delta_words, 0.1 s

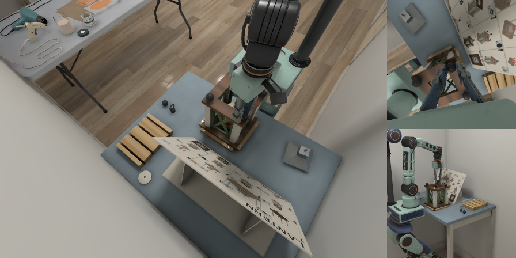R 119 479 302, 0 100 0, -76 0 -65, 26. Base. Camera 698, -5 88 47, 100 6 0

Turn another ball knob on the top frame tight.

R ccw 12 open 10 B500500500
